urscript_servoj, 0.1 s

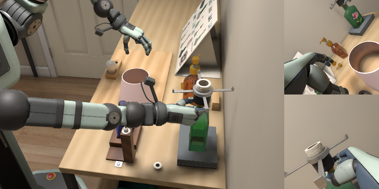R joints 89 -17 47 44 -8 23 30, 662 244 987, 25 95 -20, 97 -25 -1, 14, tips 13 21 104, 13 58 105, 5 38 53, -8 36 47. L joints 150 23 -66 135 -54 17 -54, 345 455 958, 13 4 -99, -97 -18 -13, 70, tips 12 2 104, 20 -80 105, 5 -81 105, -9 -33 55. Torso joints 726. Base. Camera 829 -372 1545, -38 67 -64, 89 46 -5
servoj([1.5557, -0.2990, 0.8191, 0.7749, -0.1364, 0.4029, 0.5178]) # right
rq_move(211) # right
set_thumb([0.013, 0.021, 0.104]) # right
set_index([0.013, 0.058, 0.105]) # right
set_middle([0.005, 0.038, 0.053]) # right
set_ring([-0.008, 0.036, 0.047]) # right
servoj([2.6114, 0.4021, -1.1463, 2.3475, -0.9431, 0.2943, -0.9381]) # left
rq_move(34) # left
set_thumb([0.012, 0.002, 0.104]) # left
set_index([0.020, -0.080, 0.105]) # left
set_middle([0.005, -0.081, 0.105]) # left
set_ring([-0.009, -0.033, 0.055]) # left
set_torso([0.726])
set_base([0.000, 0.000, 0.0000])

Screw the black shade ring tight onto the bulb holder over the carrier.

servoj([1.5532, -0.3001, 0.8185, 0.7711, -0.1347, 0.3999, 0.5180]) # right
rq_move(255) # right
set_thumb([0.017, 0.060, 0.084]) # right
set_index([0.021, 0.019, 0.083]) # right
set_middle([0.006, 0.038, 0.053]) # right
set_ring([-0.008, 0.035, 0.048]) # right
servoj([2.5344, 0.4949, -1.1339, 2.2952, -0.9065, 0.3050, -0.9147]) # left
rq_move(35) # left
set_middle([0.006, -0.081, 0.105]) # left
set_base([0.000, 0.000, -0.0002])
